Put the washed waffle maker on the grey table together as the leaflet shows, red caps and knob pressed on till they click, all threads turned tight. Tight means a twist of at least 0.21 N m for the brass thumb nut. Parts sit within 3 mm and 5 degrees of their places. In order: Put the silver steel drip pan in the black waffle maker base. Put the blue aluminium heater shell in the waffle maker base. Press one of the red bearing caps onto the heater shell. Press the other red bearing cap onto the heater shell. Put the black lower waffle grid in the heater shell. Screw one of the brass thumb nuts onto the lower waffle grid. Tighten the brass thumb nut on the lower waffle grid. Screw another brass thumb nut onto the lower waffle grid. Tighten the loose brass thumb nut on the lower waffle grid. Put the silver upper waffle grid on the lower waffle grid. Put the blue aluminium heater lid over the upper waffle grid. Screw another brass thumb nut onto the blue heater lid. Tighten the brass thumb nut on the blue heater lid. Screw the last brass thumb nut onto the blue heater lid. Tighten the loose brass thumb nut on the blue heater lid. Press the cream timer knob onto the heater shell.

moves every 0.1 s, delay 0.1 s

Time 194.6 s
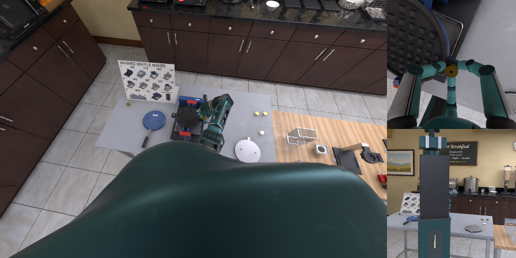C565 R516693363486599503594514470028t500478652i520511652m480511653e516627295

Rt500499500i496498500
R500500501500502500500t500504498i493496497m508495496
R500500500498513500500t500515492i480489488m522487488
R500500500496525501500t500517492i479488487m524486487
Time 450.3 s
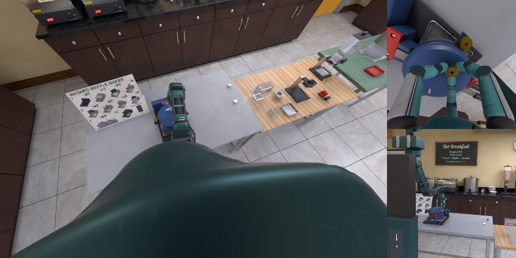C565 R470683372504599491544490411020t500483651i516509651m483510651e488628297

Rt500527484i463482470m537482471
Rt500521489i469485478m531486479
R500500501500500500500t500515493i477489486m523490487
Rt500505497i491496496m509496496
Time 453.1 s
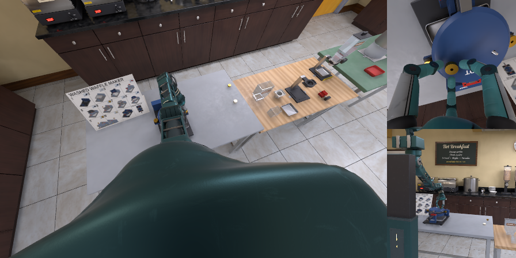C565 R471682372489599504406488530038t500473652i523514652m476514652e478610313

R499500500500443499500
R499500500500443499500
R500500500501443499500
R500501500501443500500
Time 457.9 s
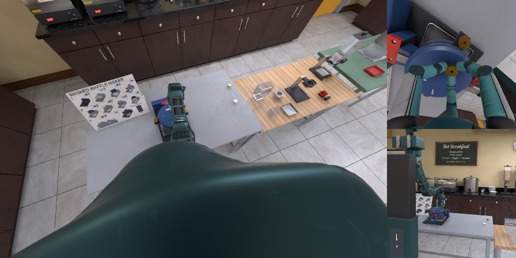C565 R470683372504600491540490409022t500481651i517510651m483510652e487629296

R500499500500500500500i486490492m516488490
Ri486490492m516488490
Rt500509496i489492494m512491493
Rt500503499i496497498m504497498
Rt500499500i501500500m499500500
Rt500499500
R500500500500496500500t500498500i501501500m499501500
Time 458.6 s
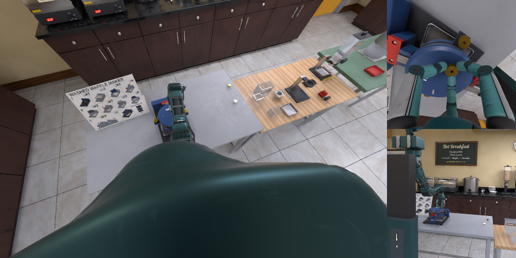C565 R470682372504600491540490409024t500480651i518510652m482510652e487629296

R500499499500477500500t500498500i502501500m499501500
R500499499500456499500t500496500i503502500m497502500
R500500500500445500500t500497500
R500500500500443500500m498501500
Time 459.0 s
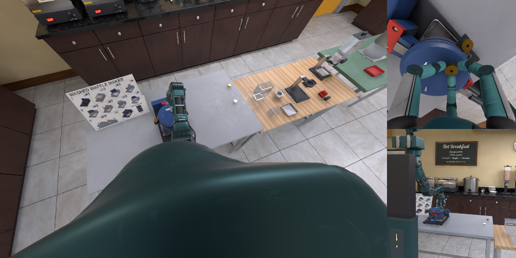C565 R470682372508599493566490426029t500477651i520511652m481511652e488628298

R500500500500443500500t500499500i502501500m498501500
R500499500500442500500t500498500m498501500
R500499500500442500500t500498501
R500500500500443499500t500498501i501501500
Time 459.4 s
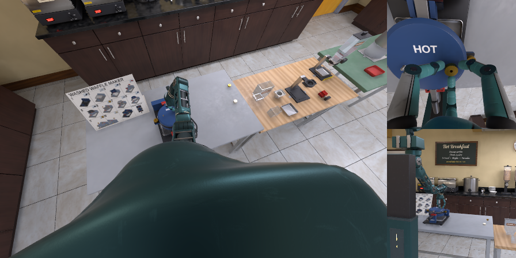C565 R470682372511599501599489500034t500475651i522513652m478513652e489621306

R500500500500443499500
R500499500500443499500
R500499499500443499500
R500499499501443499500
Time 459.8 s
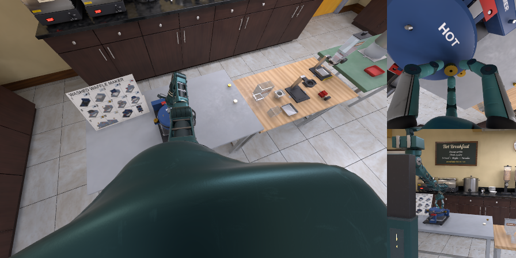C565 R471682372508599510566488574037t500473652i523513652m477513652e487610315

R500499499501443499500
R500500499500443499500
R500499500500443499500
R500499501500443499500
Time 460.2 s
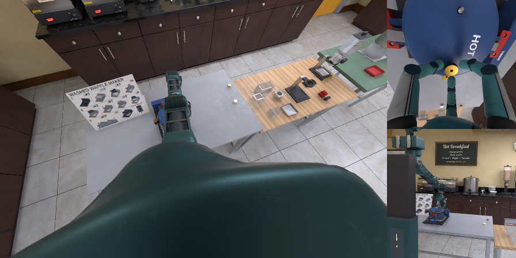C565 R471682372498599514490486598037t500473652i523513652m477513652e482601320

R500500500499443499500
R500500500499442499500
R500501500500443498500
R500501500500443498500
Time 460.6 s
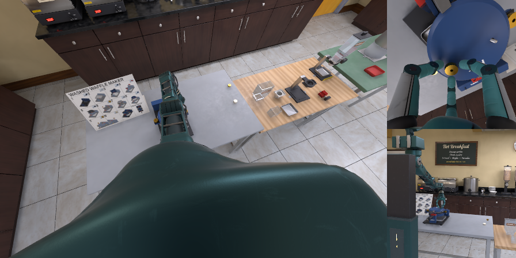C565 R471682372489599507419487558037t500473652i523513652m477513652e478607316

R499500501500443498500
R499500501500443499500
R499500500501443499500
R500500499501443499500
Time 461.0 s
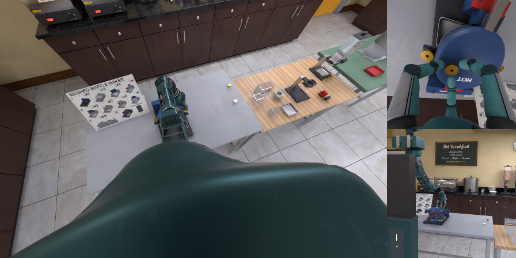C565 R470682372489599498403489479037t500473652i523513652m477513652e478618307

R500501499501443499500
R500501500500443500500
R500501500500443500500
R500500501500447500500
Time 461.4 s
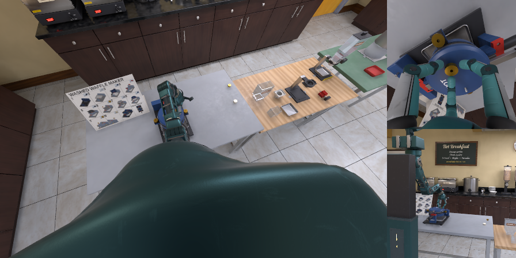C565 R470682372495599491451490414037t500473652i523513652m477513652e482626298

R501500500501466500500
R501500501
hold
hold
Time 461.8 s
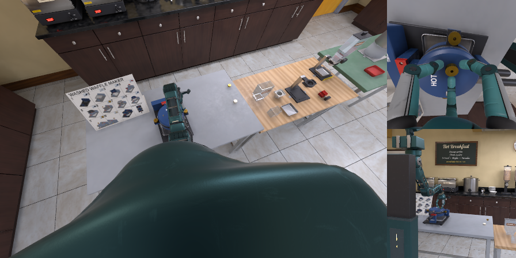C565 R470682372500600491499491400037t500473652i523513652m477513652e485629296

Rt500502500i499499500m502499500
Rt500505500i494496500m504498500
R500500499i492496500
Rt500505500i497498500m504498500
Rt500505500i497498500m504498500
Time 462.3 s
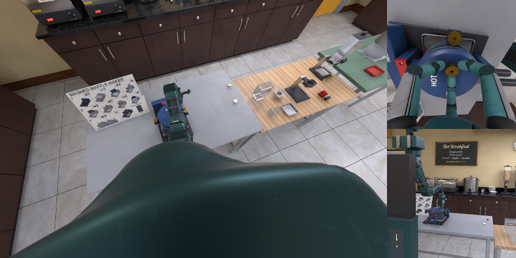C565 R470682372500600491499491400029t500477652i519511652m480512652e485629296

R500500500500504500500t500502500i500500501m502499500
R500500500499523500500t500503498i494497497m505497497
R500500499499544500500t500507496i489494494m510494494
R501500500500555500500t500511495i485491492m513493493
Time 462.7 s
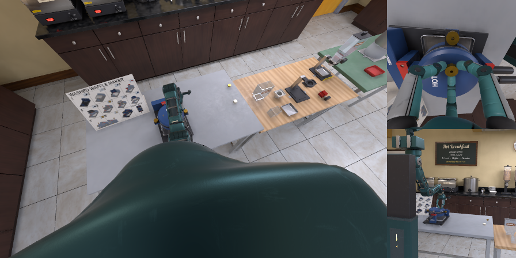C565 R470682372498599490486490402025t500479653i518510653m482510652e484628296

R501499500500557500500t500512494i485491492m514492493
R500499500500557500500t500513494i484490491m515491492
R500499500500558500500t500513494i483490491m516491492
R500499500500557500500m516491491
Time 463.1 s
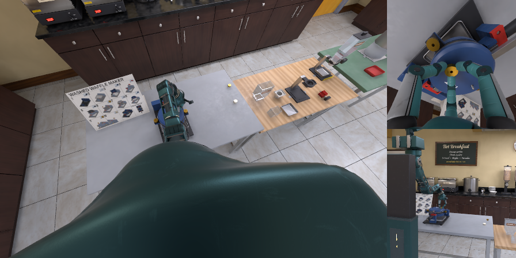C565 R471683372491599494419489443022t500481651i516509651m483510651e480623301

R500499500500557501500
R500499500500558501500
R500499500500557502500
R500499500500557502500
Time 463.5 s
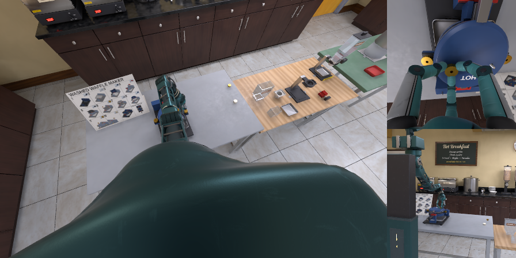C565 R471683372489599504403488523022t500481651i516509652m483510651e478613311

R500499500500557502500
R499499500501557501500
R499499500501558501500
R499499500500558502500
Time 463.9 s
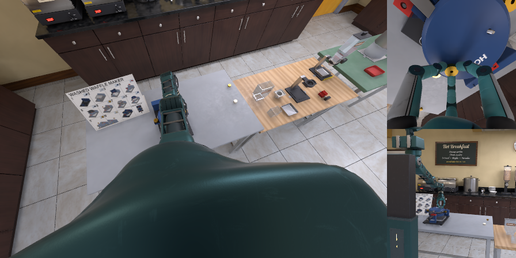C565 R470683371495599512451487586022t500481651i516509652m483510651e479602319

R499499501500558502500
R500499501500558502500
R500499501500558502500i483489489
R500500501500558502500
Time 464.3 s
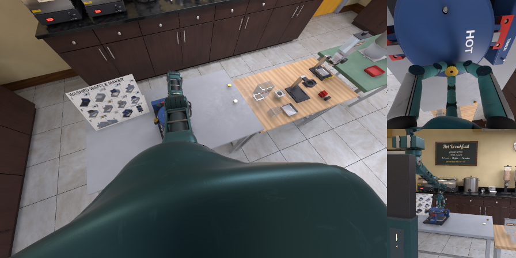C565 R470683371505599512532487594022t500481651i516509652m483510651e484604318

R500500501500558502500
R500499501501558503500
R500499501501557502500
R500499501501558502500
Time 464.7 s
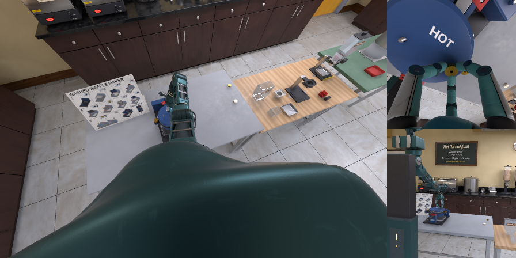C565 R470683371511599504591488539022t500481651i516509651m483510651e488615311

R500499501502558501500
R501499501502558501500
R501499501502558501500i483489490m515491492
R500499501502558500500
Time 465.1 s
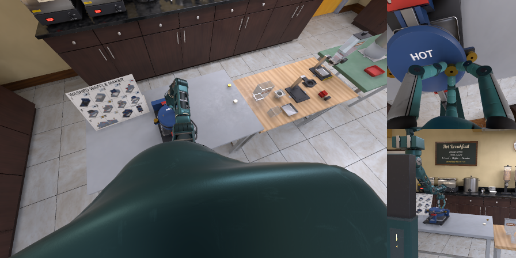C565 R471683371510599495590489459022t500480651i516509651m483510651e489624302

R500499501502554500500i484489490m515491492
R500499501502535500500i483489490m515490492
Ri484489490m515490492
R500499501501502500500i484489490m515490492
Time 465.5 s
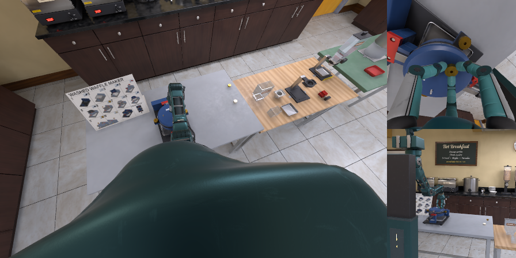C565 R470683372504599490541489410022t500480651i516509651m483510651e487628296

Ri484489490m515490492
Rt500510496i487491493m511493494
Rt500503499i496497498m504497498
Rt500499500i501500500m499500500
Rt500499500
R500500500500496500500t500498500i501501500m499501500
R500500499500477500500t500498500i501501500m498501500
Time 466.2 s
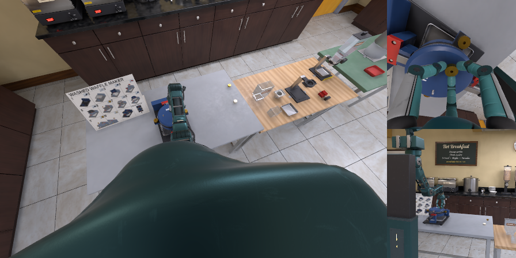C565 R470683372504600491540490409025t500479652i518510652m481511652e487629296

R499499499500456499500t500496500i503502500m497502500
R500499500500445499500
R500499500500443500500
R500500500499443500500t500499500i503501500
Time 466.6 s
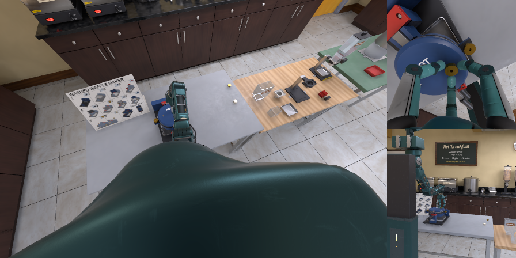C565 R470682372509599495580489441031t500475652i520512652m479512652e488627299

R499500500499443500500t500498500m499501500
R500500500500442500500i502501500
R500500499500442500500m498501500
R500500499500443499500
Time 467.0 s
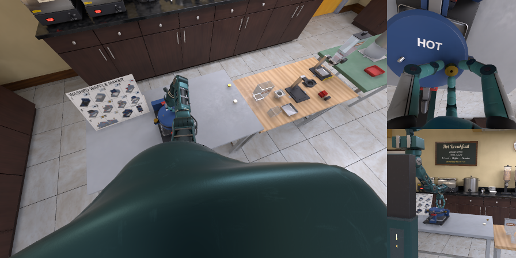C565 R470683372511599503597489521036t500474652i522513652m478513652e489618308

R500499500500443499500
R500499500501443499500
R500499500501443499500
R500500499501443499500
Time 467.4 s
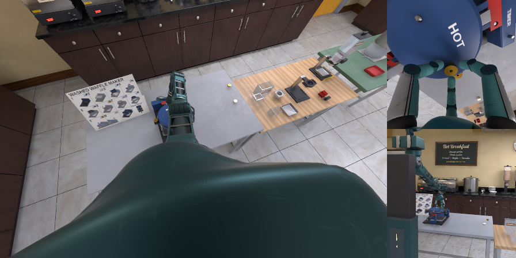C565 R471682372506599512549487586037t500473652i523513652m476514652e485607317

R500499499500443499500
R500500499500443499500
R500499501500443499500
R500500500499443499500
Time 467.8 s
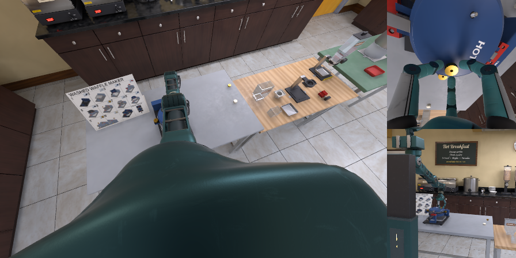C565 R470682372496599513469486594037t500473652i523513652m476514652e480601320

R500499501499443499500
R500500500500443498500
R500501500500443498500
R499501500500443498500
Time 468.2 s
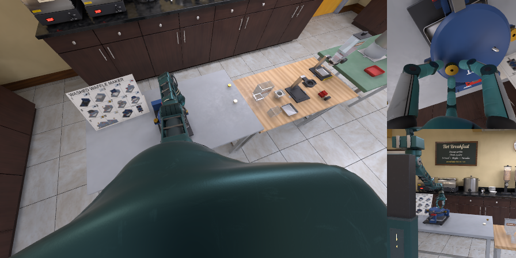C565 R471682372489599505409487540037t500473652i523513652m476514652e478610313

R500500500500442499500
R500500500501443499500
R500500500501443499500
R499501500500443499500
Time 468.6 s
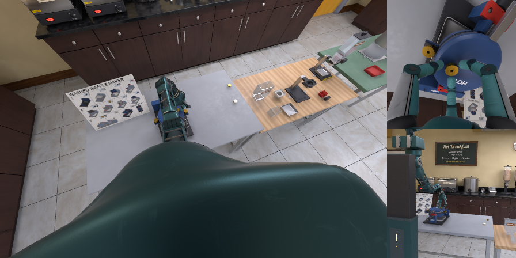C565 R471682372490599496409489459037t500473652i523513652m476514652e479621304

R500501500500443500500
R500501500501443500500
R500501500501447500500
R500500500501466500500
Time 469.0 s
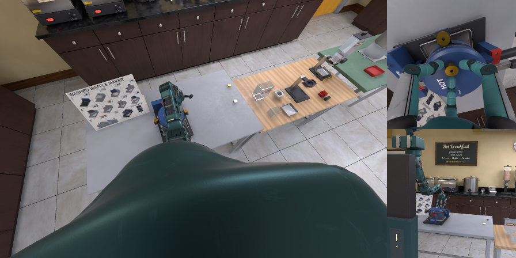C565 R470683372497599490469490405037t500473652i523513652m476514652e483627297

hold
R501500500500498500500
hold
R500500500
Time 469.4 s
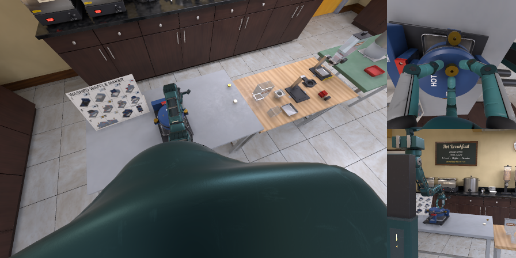C565 R470682372500600491499491400037t500473652i523513652m476514652e485629296

Rt500501500i498499500m502499500
Rt500507500i497498500m506496500
Rt500509500m508495500
Rt500504500i497498500m504498500
Rt500503500i496498500m504498500
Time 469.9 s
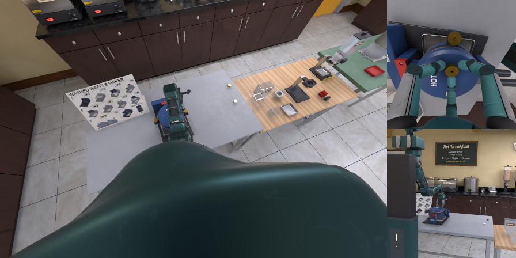C565 R470682372500600491499491400029t500479652i521512652m481511652e485629296

Rt500499500m499500500
R500500499500504500500i499499500m501500500
R501501499499523500500t500504498i495497497m507496497
R500501499499544501500t500509496i489494494m513493494
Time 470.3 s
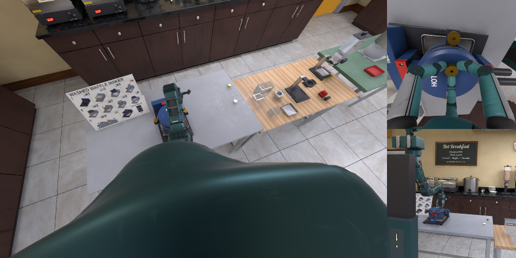C565 R470683372499600490493490401026t500479652i518511652m481511653e485629296

R500500500500555500500t500512495i487493493m515492492
R500500500500557500500t500513494i487492493m515491491
R500499500500557500500t500514494i485491492m517490491
R501499500500558500500m517490491
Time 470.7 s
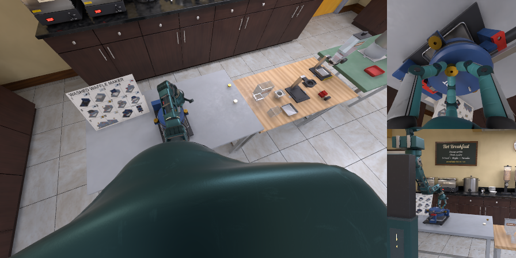C565 R471683372491599493425489435022t500480651i517510651m483510652e481625299

R500499500500558500500t500514494
R500499500500557501500i485491492m517490490
R500499500500557501500
R500499500500557502500
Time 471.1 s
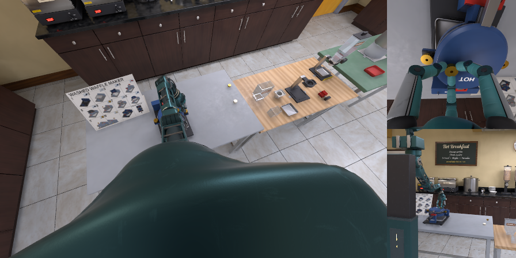C565 R471683372489599503401488512022t500481652i517510651m484510652e478616308

R500499500500557502500
R500499500500557502500
R499499500500557501500
R499499500501557501500
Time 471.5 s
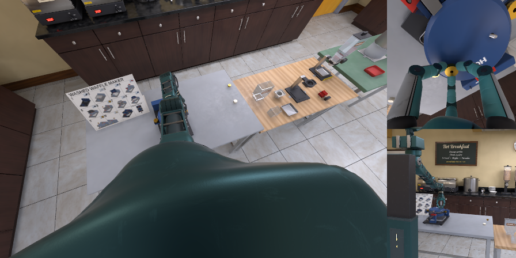C565 R470683372493599511443487581022t500481652i517510651m484509652e479604318

R499499500501558501500
R499500501500557501500
R500500501499557501500
R500499501499558501500
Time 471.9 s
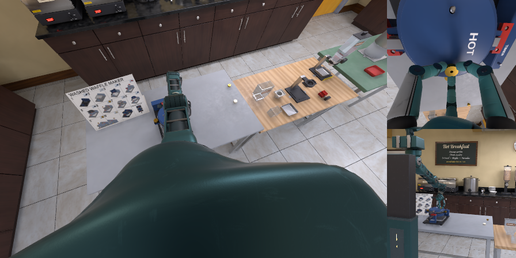C565 R470683372503599513522487597022t500481652i516510651m484510652e482601320

R500500501500558502500
R500500501500557502500
R500499501500557502500
R500500501500557501500
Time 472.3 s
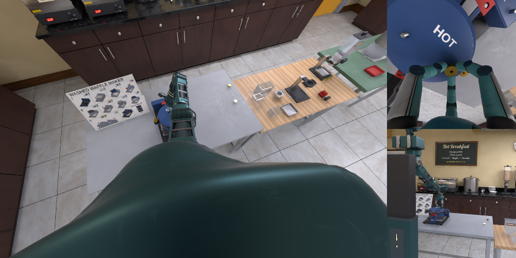C565 R470683372510599506587489548022t500481652i516509651m484510652e487612313

R500500501500557501500
R500499501501557500500
R501499501501557500500
R501499500501557500500
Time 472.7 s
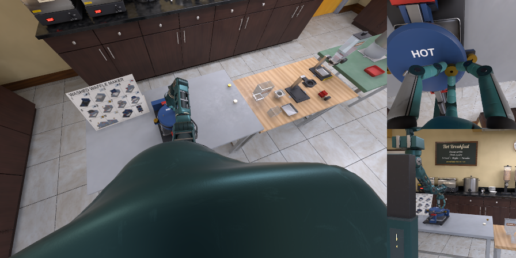C565 R470683372510599497594489467022t500481652i516509651m483510652e489623304

R501499500500557500500
R500499501500553500500
R500499501501534500500
Rt500514493i486490492
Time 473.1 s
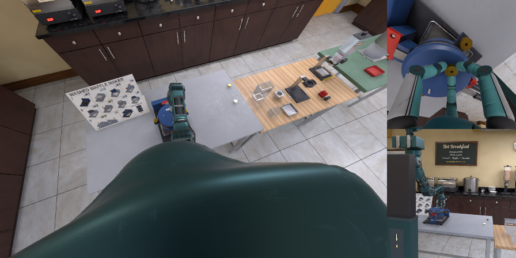C565 R471683372504599491544490411022t500481652i516509651m483510652e488628297

Ri486490492m517489490
R500499500500500500500i486490492
Ri485490491
Ri485490491
Rt500511495i489492494m513492493
Rt500504498i496497498m505497498
Rt500499500i501500500m499500500
Rt500499500i501501500
R500500500500496500500t500498500i501501500m499501500
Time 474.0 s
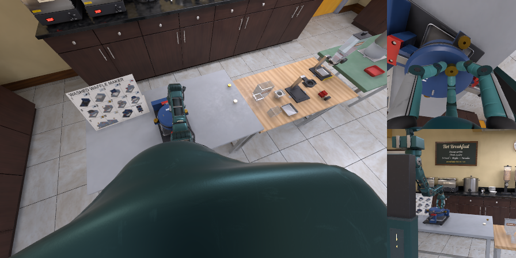C565 R470683372504600491540491409024t500480652i517510652m482510652e487629296

R500500499499477499500t500498500i502501500m499501500
R500500499499457499500t500495500i504502500m496502500
R500500499500447500500m495503499
R500500500500445501500t500496501i504502501m496502500
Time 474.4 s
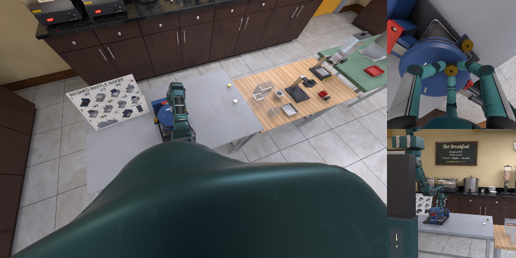C565 R471683372508599493566489426029t500477652i520511652m480511652e488628298

R500500500500444500500t500498500
R500499500500444500500
R499499499500443500500
R500499500500444499500
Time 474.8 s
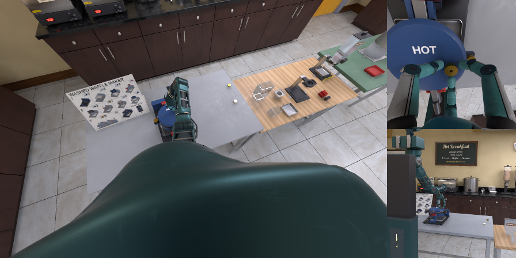C565 R470683372511599501599489497037t500473652i523513652m477514652e489621305

R500500500500445499500
R500500499500445499500
R500500499500444499500
R500499499501444499500
